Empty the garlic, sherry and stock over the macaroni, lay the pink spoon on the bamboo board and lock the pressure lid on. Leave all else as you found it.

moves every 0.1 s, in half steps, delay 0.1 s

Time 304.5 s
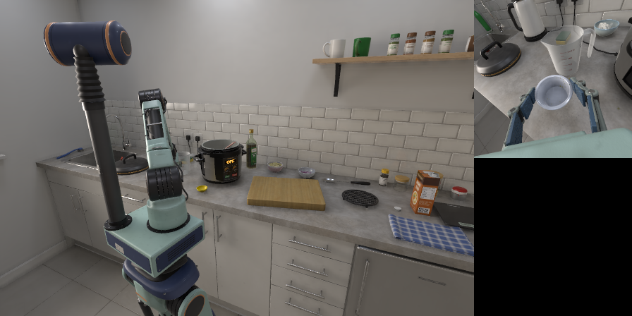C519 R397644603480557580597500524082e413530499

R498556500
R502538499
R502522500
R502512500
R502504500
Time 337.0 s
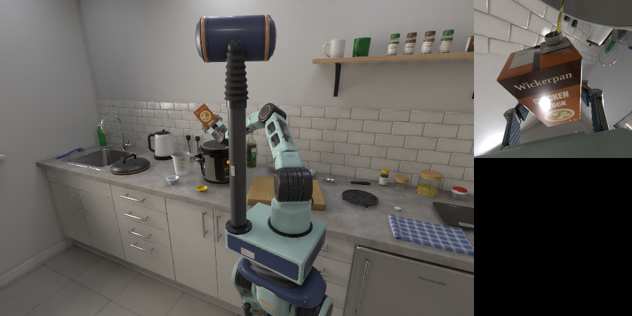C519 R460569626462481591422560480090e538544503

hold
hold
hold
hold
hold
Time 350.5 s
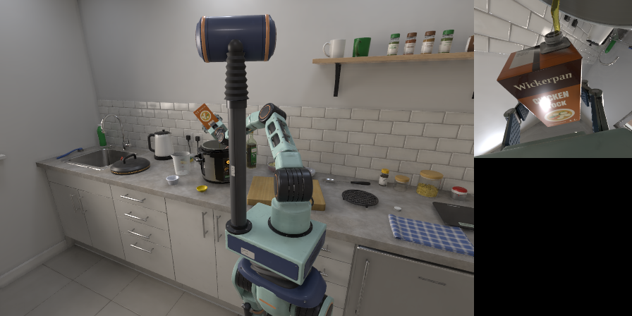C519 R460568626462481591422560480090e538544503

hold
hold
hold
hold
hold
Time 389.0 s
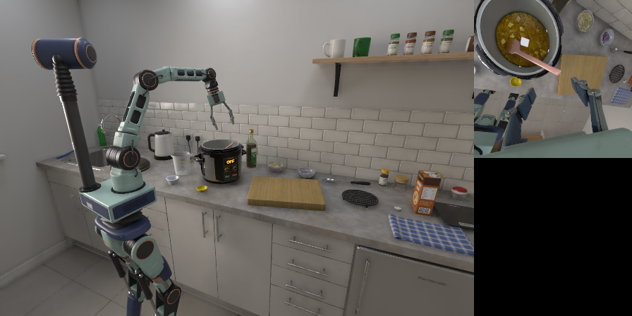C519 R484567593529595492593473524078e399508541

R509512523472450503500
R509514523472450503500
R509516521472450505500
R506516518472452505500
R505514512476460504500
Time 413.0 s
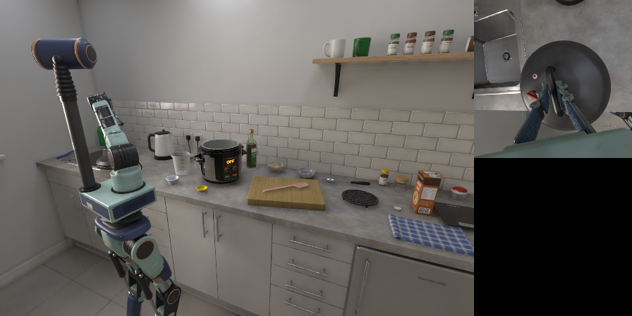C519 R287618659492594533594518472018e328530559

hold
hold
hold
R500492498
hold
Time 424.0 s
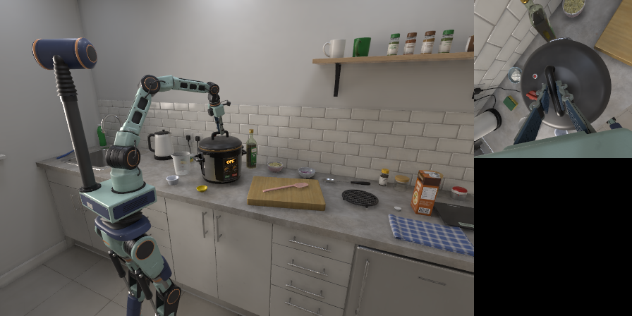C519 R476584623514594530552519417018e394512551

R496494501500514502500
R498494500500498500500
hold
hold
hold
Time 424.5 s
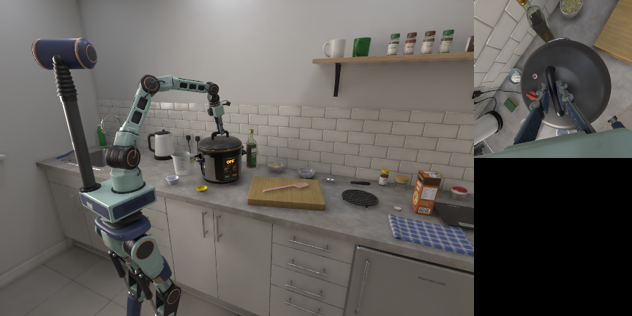C519 R476584623514594530552519417018e394512551

hold
R498494500500504500500
R498494500500508500500
R498494500500510500500
R499492498500512500500
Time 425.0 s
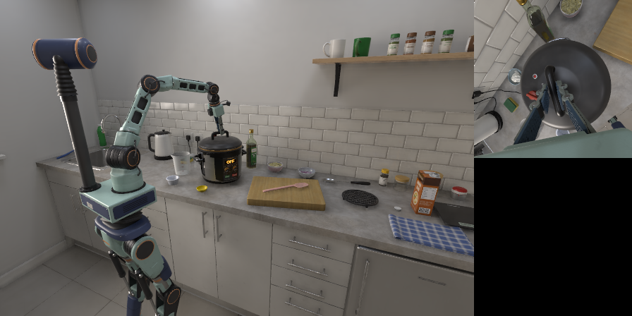C519 R476584623515594530551518416018e394512551

R498492500500500500500
hold
hold
hold
hold
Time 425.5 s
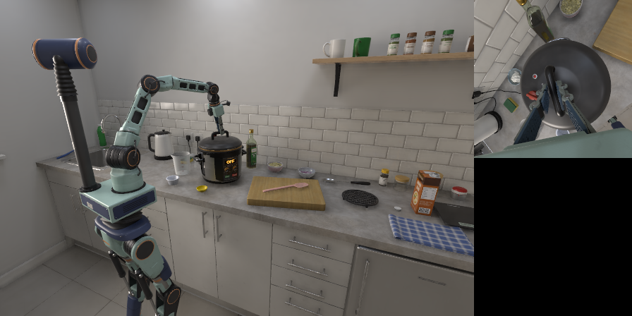C519 R476584623515594530552518416018e394512551

hold
R499488498
R499484498
R498480500
R498478500
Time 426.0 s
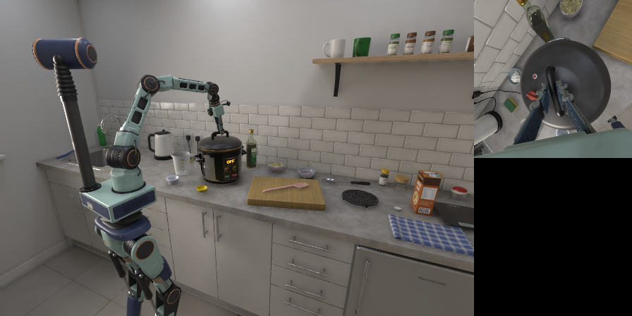C519 R476584623514594530552518417018e394512551

hold
R497492497500500500500
hold
hold
hold
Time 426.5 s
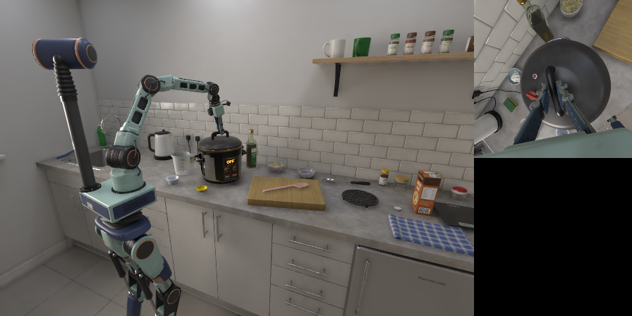C519 R476584623514595529552518417018e395512551

hold
hold
R498498500500500498540
R498498500502502499540
R499500498500502500540
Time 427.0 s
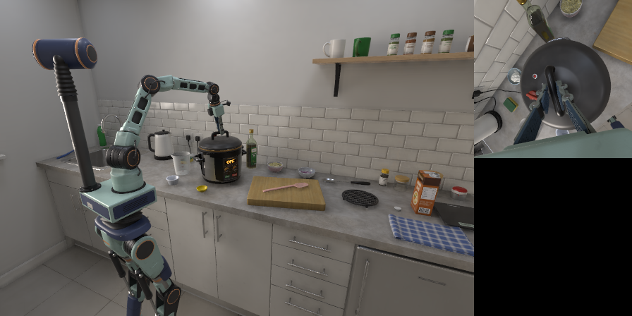C519 R476583623515594530552518417024e394512551

R500504498
hold
hold
hold
R500492498
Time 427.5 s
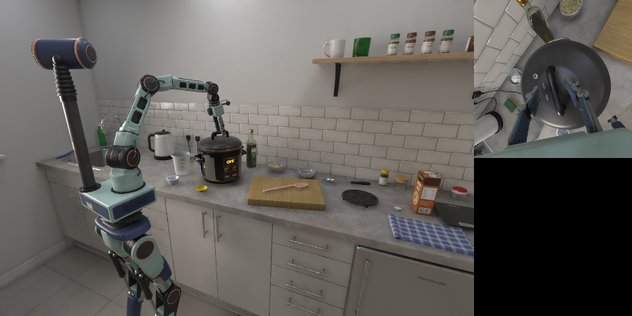C519 R476583623515594530552518416060e394512551

R499476498
R499458498
R497446495
R489444485
R480448474
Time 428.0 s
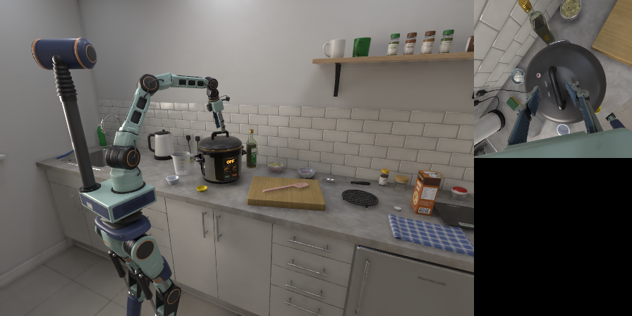C519 R475572621515594530552518416060e393510548

R461454457
R447462439
R438466427
R432468424
R440474434
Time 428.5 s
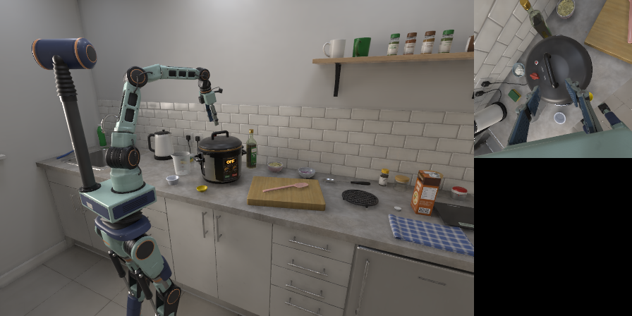C519 R462563607515594530551519416060e382499528

R455480448
R475488469
R491496487
hold
hold
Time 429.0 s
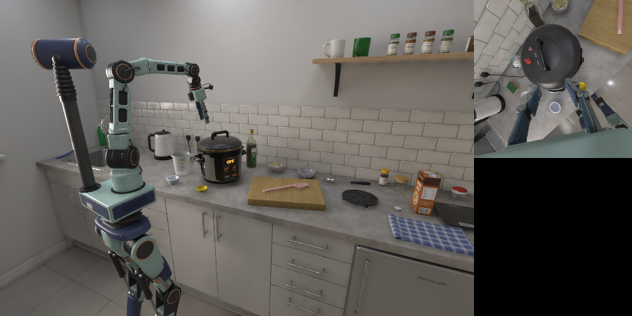C519 R454559598515594530551519416060e380497516

hold
hold
hold
R501500502
hold
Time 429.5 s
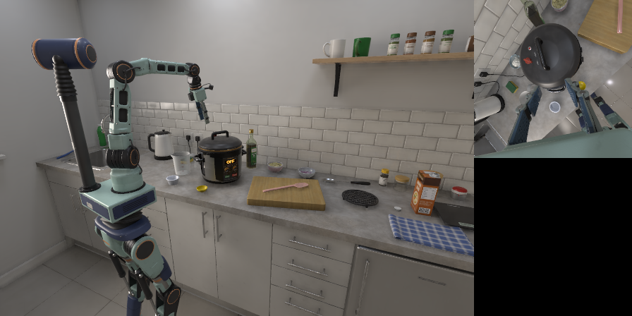C519 R454559598515594530551518416060e380497517

hold
hold
hold
hold
hold
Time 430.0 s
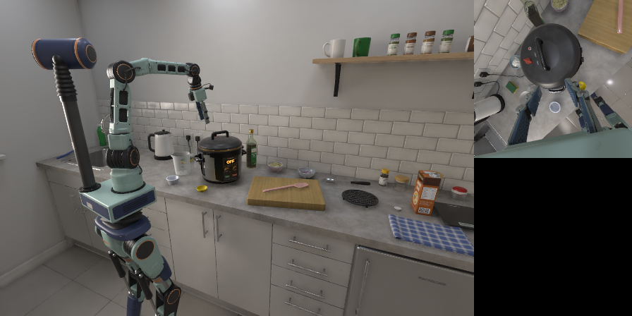C519 R454559598515594530551518416060e380497517

hold
hold
hold
hold
hold
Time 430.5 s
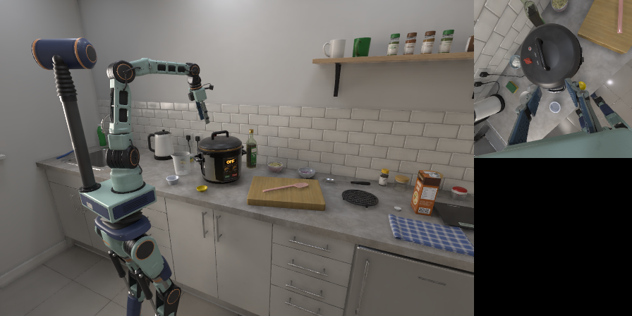C519 R454559598515594530551518416060e380497517

hold
hold
hold
hold
hold
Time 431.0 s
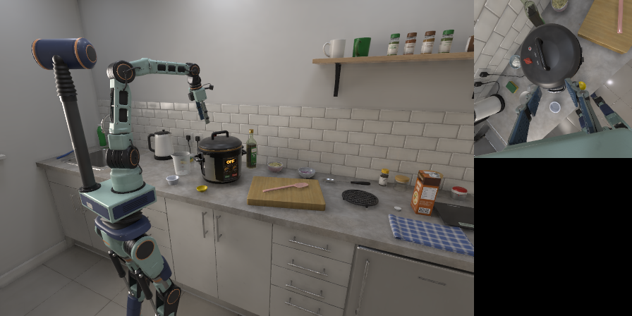C519 R454559598515594530551518416060e380497517

done
